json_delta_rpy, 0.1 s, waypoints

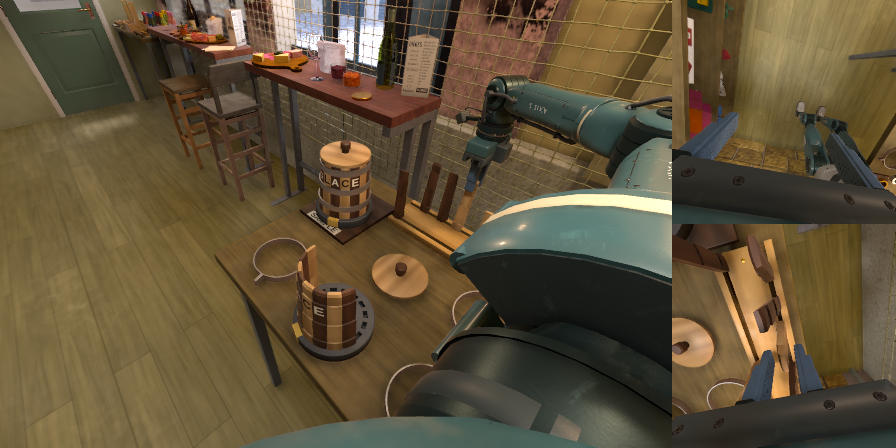R 307 -711 1023, 0 0 -100, -2 -100 0, 26. L 372 412 1297, 0 0 -100, 0 -100 0, 110. Base. Head -43 41. Camera 91 -57 1423, 55 -51 -66, -68 -73 0

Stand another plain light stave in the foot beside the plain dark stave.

{"right": {"position": {"x": 0.1, "y": 0.1, "z": 0.2}, "rotation": {"roll": -0.2, "pitch": 0.1, "yaw": 0.9}, "grip": 0.00}, "left": {"position": {"x": 0.1, "y": 0.3, "z": -0.4}}, "base": {"forward": 0.0, "left": 0.1, "turn_left": 0.0}, "head": {"pan": 0.1, "tilt": 0.0}}
